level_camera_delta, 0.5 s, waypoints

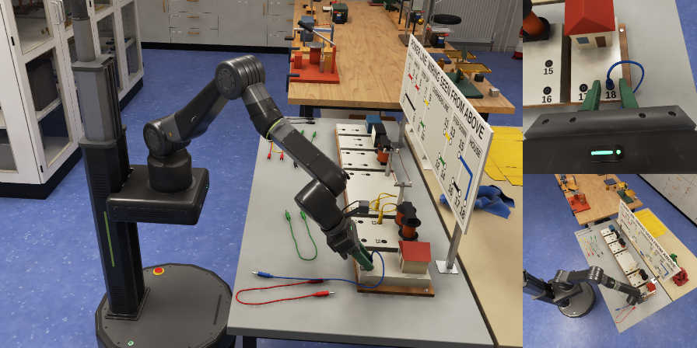R 281 787 976, 65 76 -5, -7 0 -100, 30. Base. Camera 854, 1 49 87, 100 -2 0

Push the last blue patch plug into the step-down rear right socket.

R485470501500500500500 B500500500
